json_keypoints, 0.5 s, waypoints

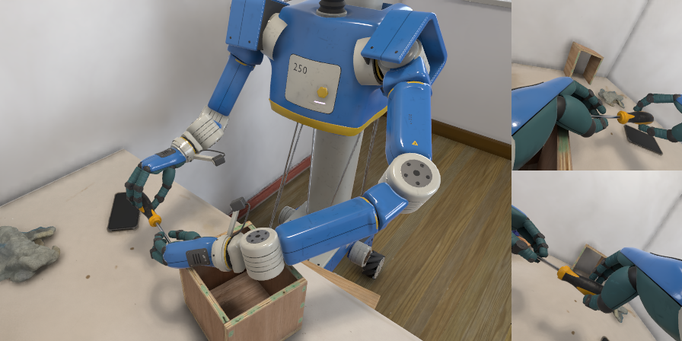R 630 -116 866, 61 6 -79, 77 -26 58, 26, tips 14 25 124, 24 65 125, 6 67 126. L 669 0 860, -28 -88 -38, -95 31 -2, 7, tips 16 -36 123, 24 -58 125, 7 -58 124. Base. Camera 1004 483 1443, -64 -49 -59, -61 79 0
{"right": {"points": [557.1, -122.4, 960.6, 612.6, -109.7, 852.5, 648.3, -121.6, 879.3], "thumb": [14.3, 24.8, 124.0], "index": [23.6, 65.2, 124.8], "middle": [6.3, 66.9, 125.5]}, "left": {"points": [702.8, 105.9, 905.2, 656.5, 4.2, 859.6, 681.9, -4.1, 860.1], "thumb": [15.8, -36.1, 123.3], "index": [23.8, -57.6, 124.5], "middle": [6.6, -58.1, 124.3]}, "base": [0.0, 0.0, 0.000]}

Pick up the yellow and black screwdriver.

{"right": {"points": [609.4, -135.1, 980.4, 620.6, -108.2, 862.9, 649.9, -118.0, 867.6], "thumb": [18.1, 40.8, 119.9], "index": [22.9, 59.8, 123.3], "middle": [5.8, 58.7, 122.1]}, "left": {"points": [703.0, 106.9, 893.8, 653.6, 4.4, 852.8, 682.1, -5.0, 852.9], "thumb": [14.9, -34.1, 124.0], "index": [23.8, -58.6, 125.3], "middle": [6.6, -59.6, 125.2]}, "base": [0.4, 0.0, 0.000]}
